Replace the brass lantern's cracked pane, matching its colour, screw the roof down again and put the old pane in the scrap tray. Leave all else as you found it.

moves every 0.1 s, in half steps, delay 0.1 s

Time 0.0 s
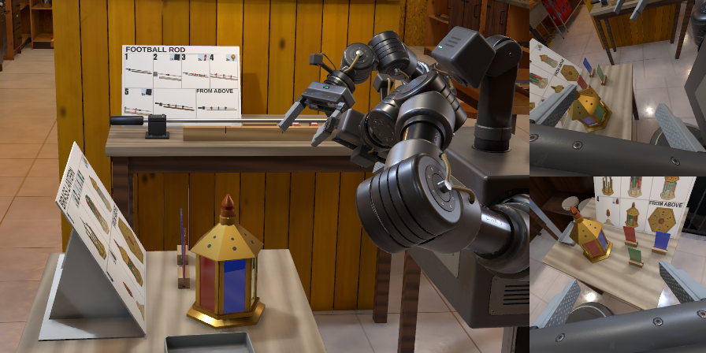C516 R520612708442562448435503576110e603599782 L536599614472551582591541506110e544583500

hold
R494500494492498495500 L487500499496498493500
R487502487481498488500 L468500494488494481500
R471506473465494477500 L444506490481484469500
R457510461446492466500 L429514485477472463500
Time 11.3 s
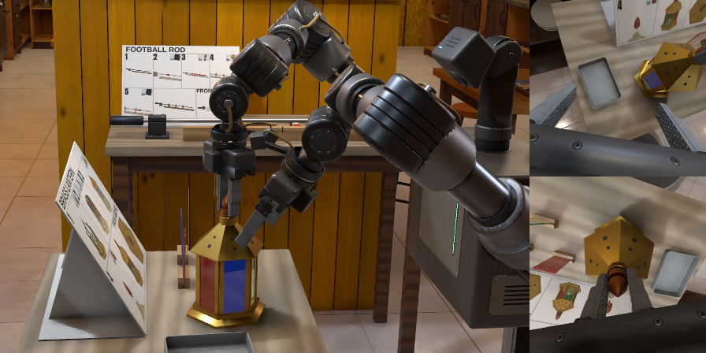C516 R484634638500600501558500418026e517555691 L498627592451584521539500592110e544562518

hold
R498498501500450500500e511486498
R498498501500402500500
R498498501500372500500e524476492
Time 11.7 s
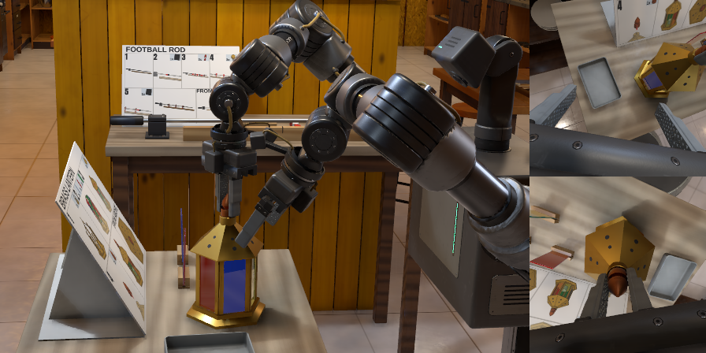C516 R484634638500600500578500438026e518553691 L498627592451584521539500592110e544562518

R498498501500368500500
R500498500500368500500
R500498500500368500500e524478490
R500498500500368500500
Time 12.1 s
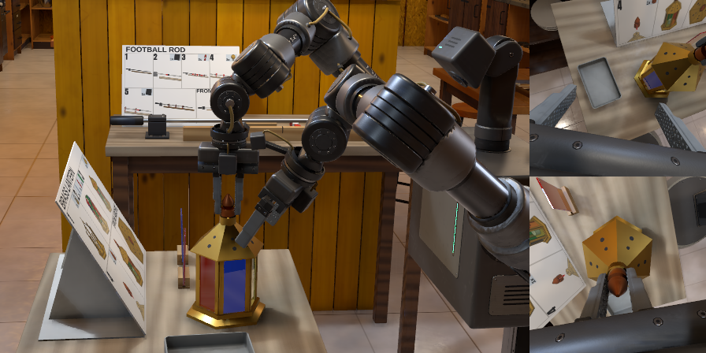C516 R484634638500600500598500520026e522549689 L497627592451584521539500592110e544562518

R500498500500370500500e512488493
R500498500500370500500e500498500
R500498500500368500500
R500498500500370500500e500500500
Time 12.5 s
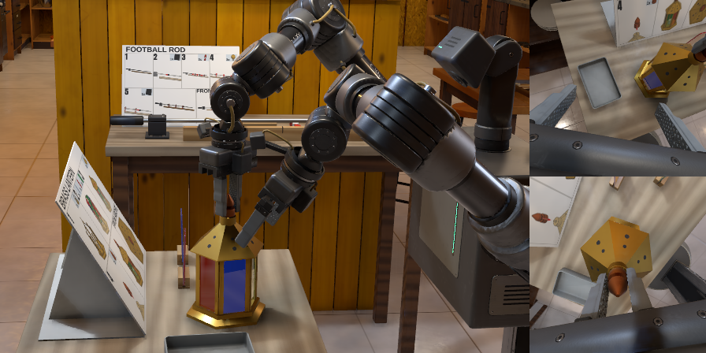C516 R484634637500600500548500588026e524548688 L497627592451584521539500592110e544562518

R500498500500368500500e500500500
R501498502500368500500e499502503
R501498502500368500500e500500500
R501498502500368500500e500500500
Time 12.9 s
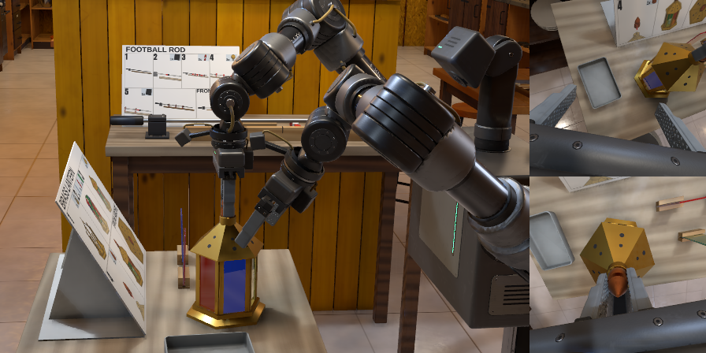C516 R484634637500600500463500593026e524548688 L497627592451584521539500592110e544562518

R501498502500368500500e498502501
R501498502500368500500e498500501
R501498502500370500500e500500500
R501498502500370500500e500500500
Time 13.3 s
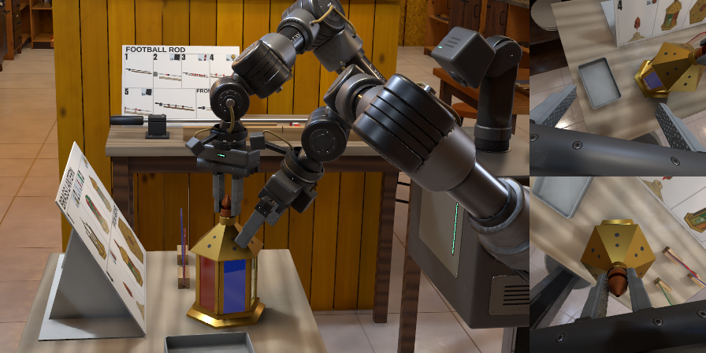C516 R484634637500600500405500532026e524548688 L497627592451584521539500592110e544562518

R499498503500368500500
R499498503500368500500e500500500
R499498503500368500500
R499498503500368500500e498500501
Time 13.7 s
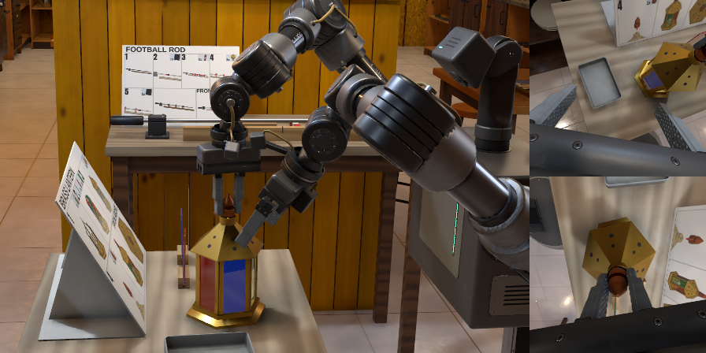C516 R484634637500600500415500448026e524548688 L498627592451584521539500592110e544562518

R499498503500376500515
R499498503500418500508
R499498503500462500500
hold
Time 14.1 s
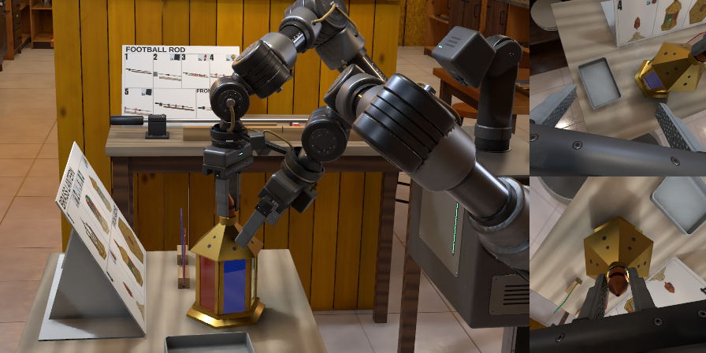C516 R484634638500600500458500409034e525547688 L498627592451584521539500592110e544562518

R500500500500508500500
R499500498501550502500
R499500498500594500500
R500500500500622500500
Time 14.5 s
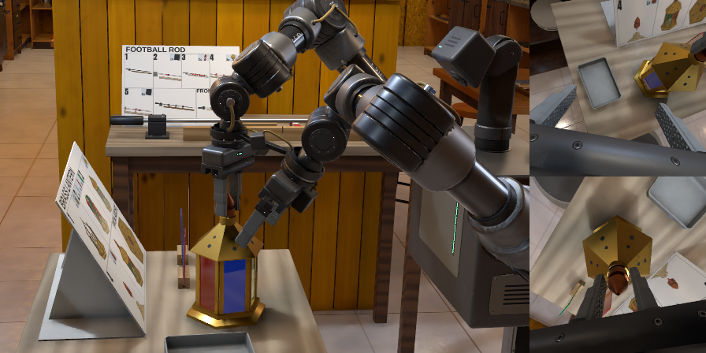C516 R484634637500600500434500425034e524548688 L498627592451584521539500592110e544562518

R501500502500630500500
R500500500500630500500
R502500499500630500500
R500500500500630500500
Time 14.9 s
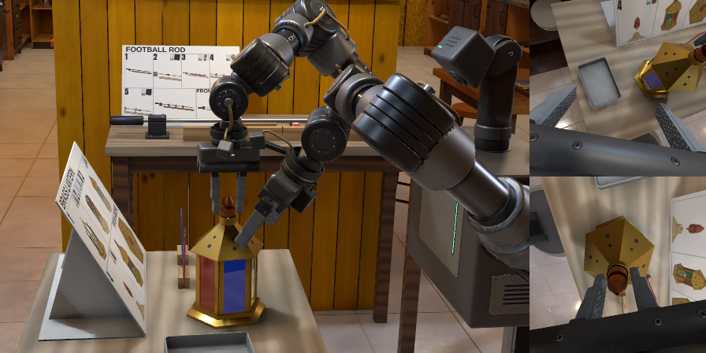C516 R484634638500600500400500502034e519553691 L498627592451584521539500592110e544562518

R500500500500630500500
R500500500500632500500e494508501
R500500500500632500500
R501500502500630500500e505494497
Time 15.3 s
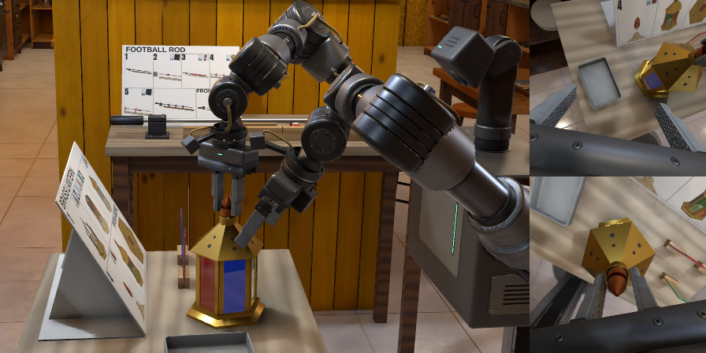C516 R484634638500600500437500578034e517555692 L497627592451584521539500592110e544562518

R502500499500632500500
R501500502502632499500e507492496
R500500500500630500500
R498500501500630500500e505494497
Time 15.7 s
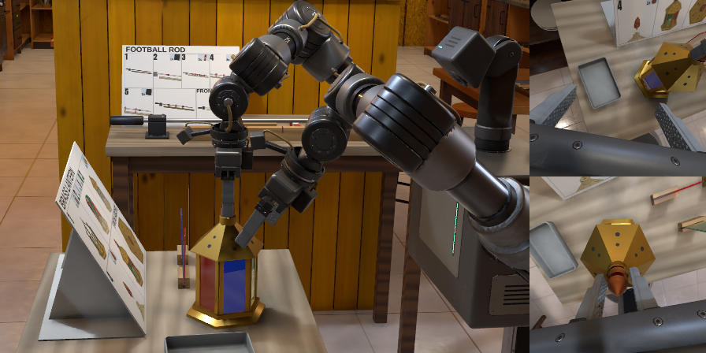C516 R484634638500600500519500598034e517555692 L497627592451584521539500592110e544562518

R500500500500632500500
R501498502500632500500e505494497
R502498499500632500500e500500500
R500500500500630500500e505494497
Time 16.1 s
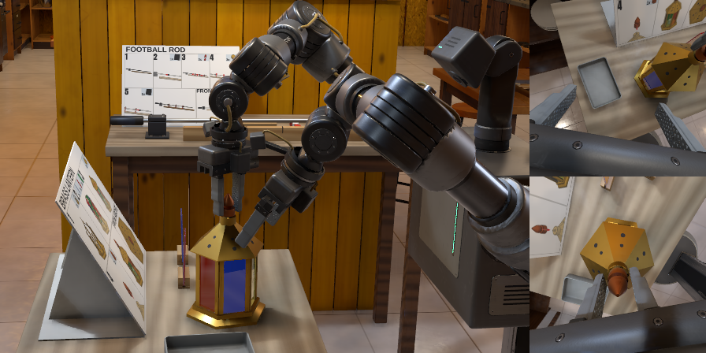C516 R484634638500600500588500548034e517555692 L497627592451584521539500592110e544562518

R500500500500630500500
R500500500500630500500e502498499
R500500500500632500500e498502501
R501500502500632500500e505494497
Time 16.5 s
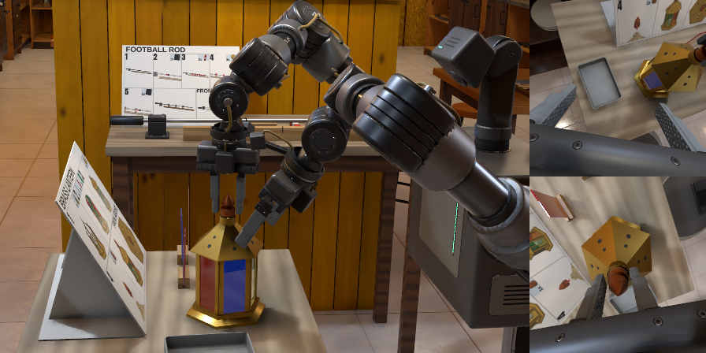C516 R484634638500600500593500464034e517555691 L497627592451584521539500592110e544562518

R502500499500624500466
R500500500500582500500
R500500500500538500500
hold
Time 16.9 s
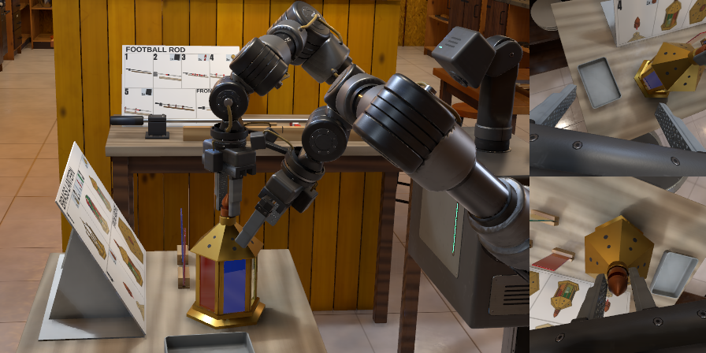C516 R484634637500600500558500418025e516556692 L498627592451584521539500592110e544562518

hold
hold
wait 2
R501500502500452500500e512486497
R501500502500402500500
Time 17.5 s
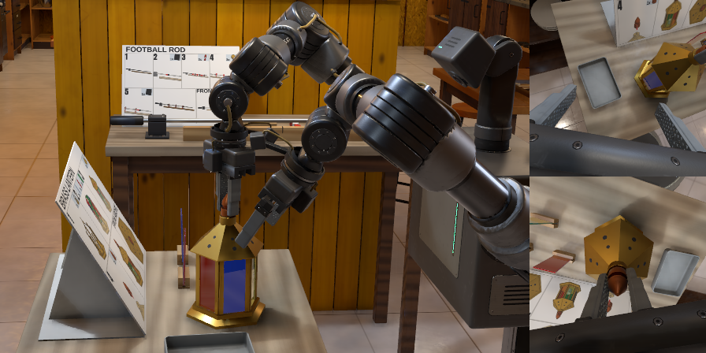C516 R484634637500600500564500423025e517555691 L498627592451584521539500592110e544562518

R501500502500372500500
R499500503500370500500e521478492
R499500503500370500500
R499500503500368500500
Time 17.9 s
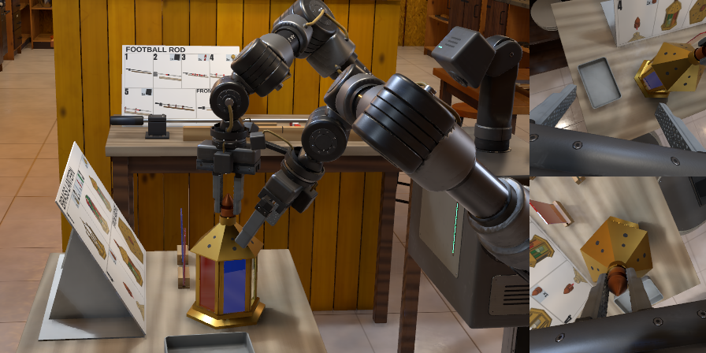C516 R484634637500600500600500498025e521551690 L498627592451584521539500592110e544562518

R499500503500368500500
R498500501500368500500
R498500501500368500500
R498500501501368502500e507494496
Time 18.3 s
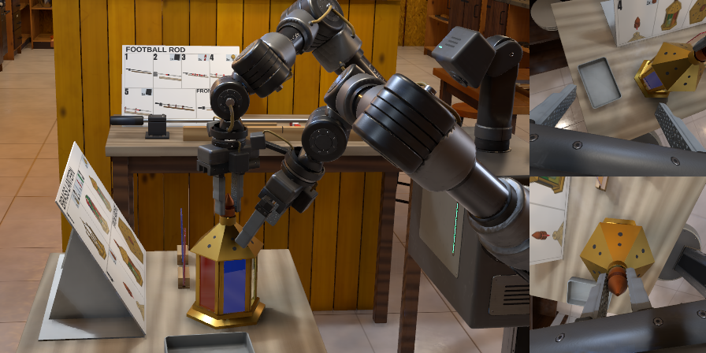C516 R484634637500600500566500575025e524548688 L498627592451584521539500592110e544562518

R498500501501368502500
R498500501500368500500e497502502
R498500501500370500500e497502502
R498500501500370500500e498502504
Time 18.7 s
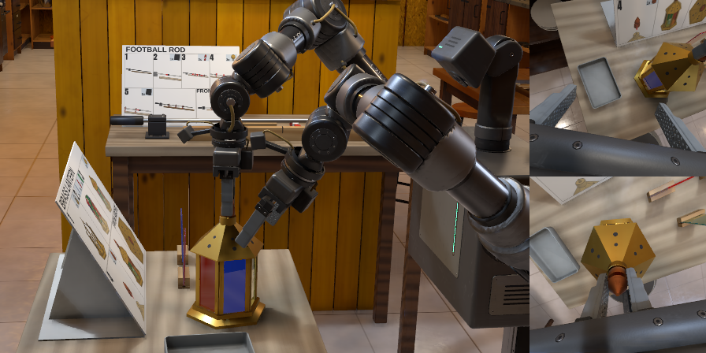C516 R484634637500600500484500599025e524548688 L498627592451584521539500592110e544562518

R498500501500368500500e501502502
R498500501500370500500
R498500501500368500500e499500503
R500500500500368500500e498498501
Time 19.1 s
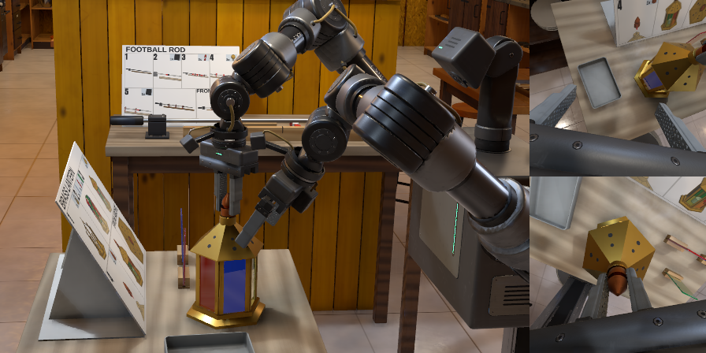C516 R484634637500600500414500552025e524548688 L498627592451584521539500592110e544562518

R500500500500368500500e498502504
R500500500500368500500e500500500
R500500500500370500500
R500500500500370500500e500500500
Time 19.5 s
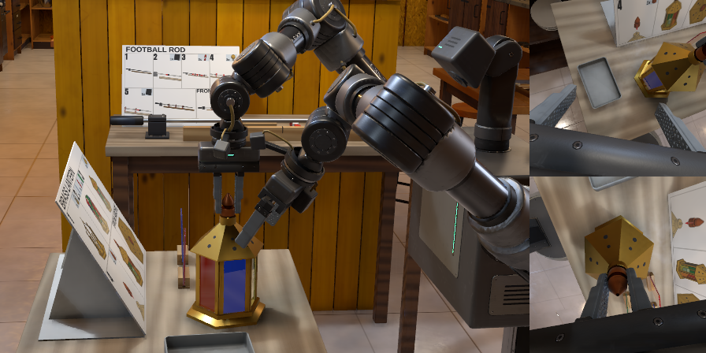C516 R484634637500600500406500467025e524548688 L498627592451584521539500592110e544562518

R500500500500370500500
R500498500500378500515
R501500502500416500509
hold
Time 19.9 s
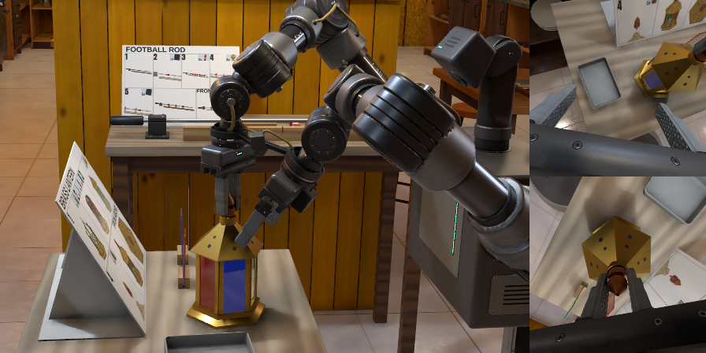C516 R484634637500600500455500411032e526546687 L498627592451584521539500592110e544562518

hold
R498500501500500500500
hold
R500498500500508500500
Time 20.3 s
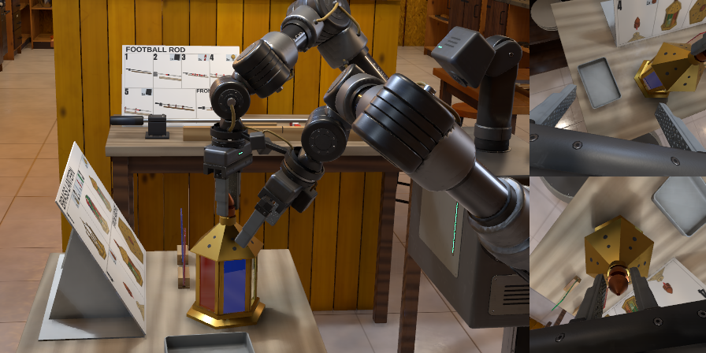C516 R484634638500600500458500409034e526546687 L497627592451584521539500592110e544562518

R502498499500548500500
R500500500500594500500
R500502500500624500500
R498500501500632500500
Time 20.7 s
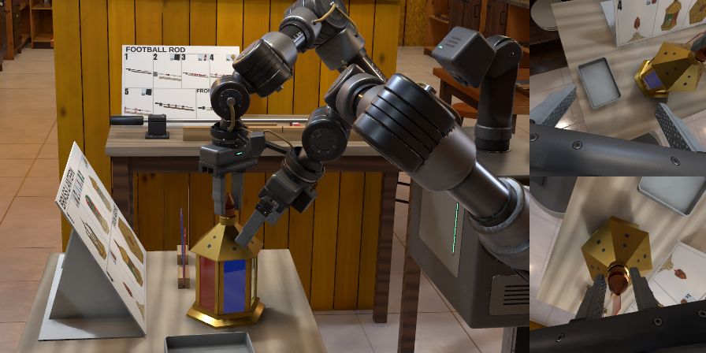C516 R484634638500600500419500441034e523549689 L498627592451584521539500592110e544562518

R500500500500630500500
R500498500500632500500
R502500499500630500500
R500500500500630500500
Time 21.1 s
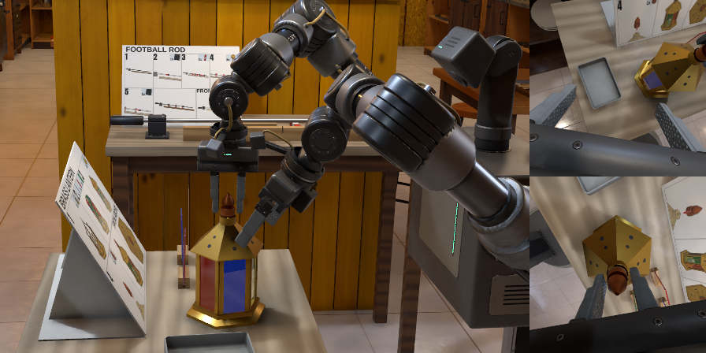C516 R484634638500600500403500524034e519553691 L498627592451584521539500592110e544562518

R500500500500630500500e484516505
R500500500500630500500e497504502
R500500500500630500500
R502500499500630500500e502498499
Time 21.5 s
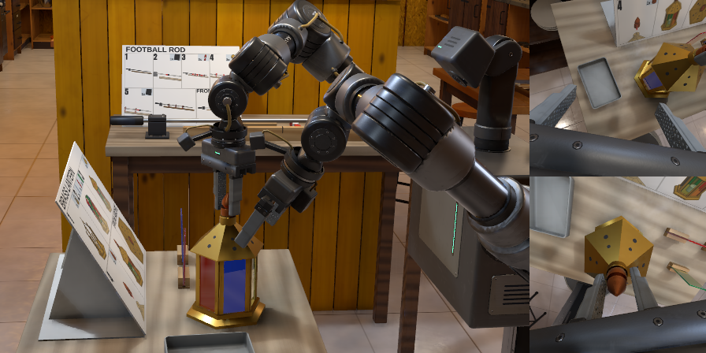C516 R484634638500600500456500590034e517555692 L498627592451584521539500592110e544562518

R500500500500630500500e503496498
R501500502500632500500e507492496
R500500500500632500500e502498499
R500498500500632500500e499500498
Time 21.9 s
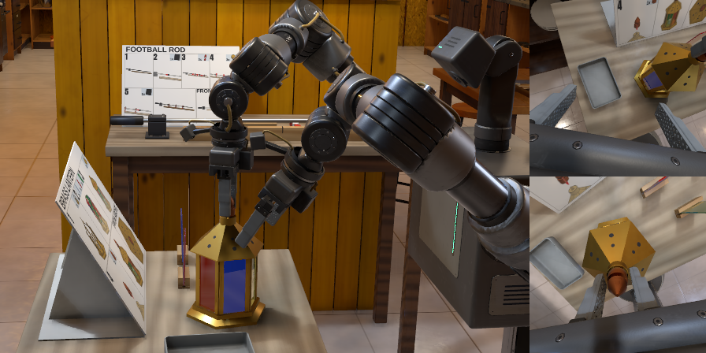C516 R484634638500600500540500592034e518554692 L498627592451584521539500592110e544562518

R500500500500632500500e499500498
R500500500500630500500e499500498
R500500500500630500500e499500498
R500498500500632500500e499502498
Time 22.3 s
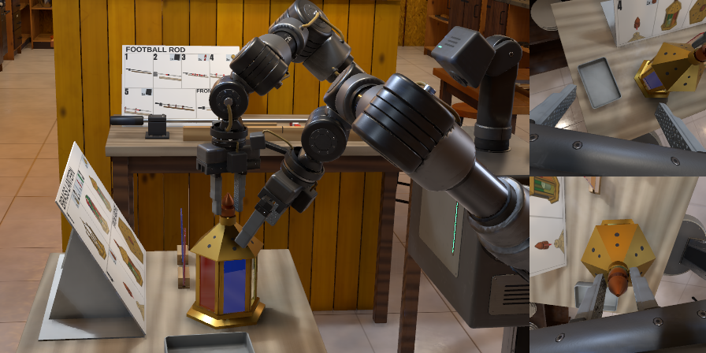C516 R484634638500600500596500529034e517555692 L497627592451584521539500592110e544562518

R500500500500632500500e500502500
R500500500500630500500e502500499
R503500501500632500500e503496498
R503500501500624500466e502498499
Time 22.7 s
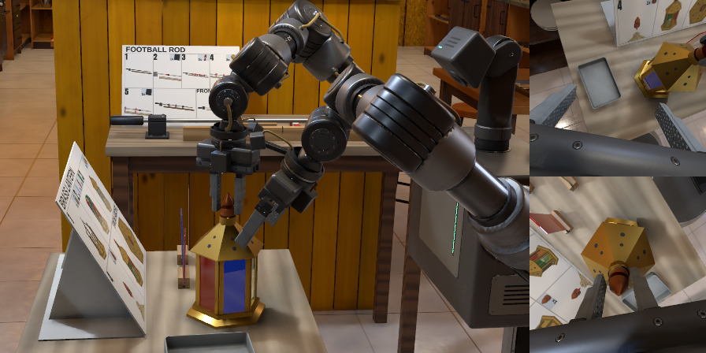C516 R484634638500600500583500445034e517555691 L497627592451584521539500592110e544562518

R500500500500584500500
R500500500
hold
hold
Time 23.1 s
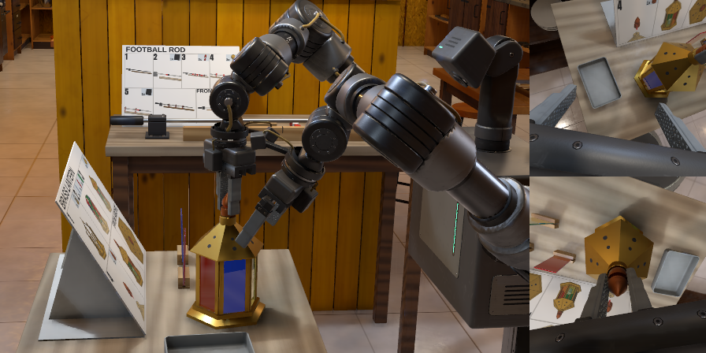C516 R484634638500600500558500418025e517555691 L498627592451584521539500592110e544562518

R498500501500500500500
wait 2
R498500501500452500500
R498500501500402500500e516484495
R498500501500372500500
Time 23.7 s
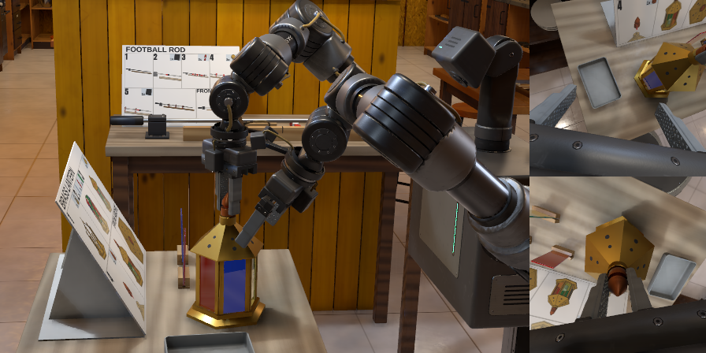C516 R484634638500600500578500438025e518554691 L498627592451584521539500592110e544562518

R498500501500368500500
R500500500500368500500e522476491
R500500500500368500500
R500500500500370500500
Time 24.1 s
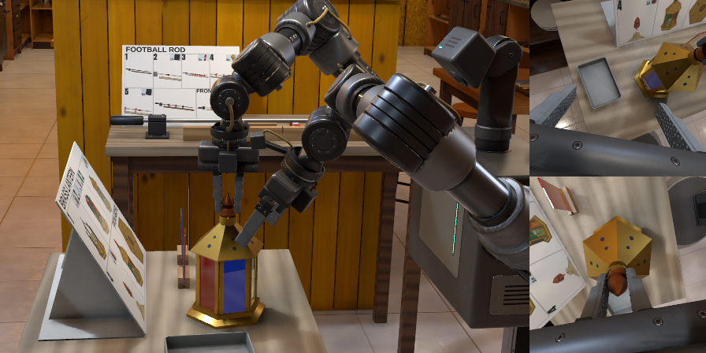C516 R484634638500600500598500520025e522549689 L498627592451584521539500592110e544562518

R500500500500370500500
R500500500500370500500e508492495
R500500500500368500500e502500499
R500500500500368500500e495506503
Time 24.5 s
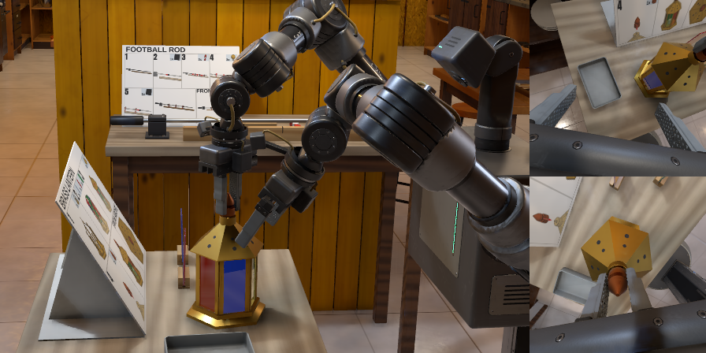C516 R484634637500600500547500588025e524548688 L498627592451584521539500592110e544562518

R500500500500370500500
R501500502500370500500e498502501
R501500502500370500500e500500500
R501500502500368500500e497502502
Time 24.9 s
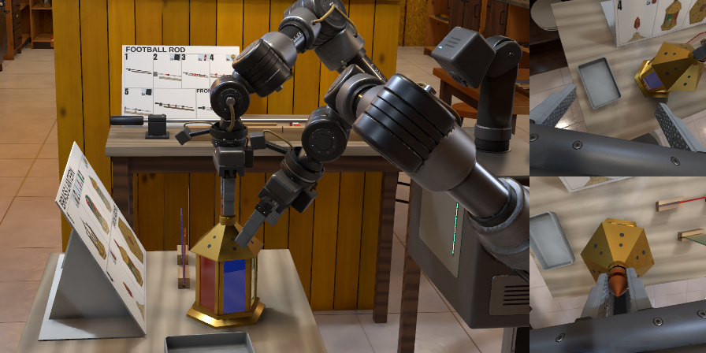C516 R484634637500600500463500593025e524548688 L498627592451584521539500592110e544562518

R501500502500368500500e499500498
R501498502500370500500e501498497
R501498502500368500500e500500500
R501498502500370500500
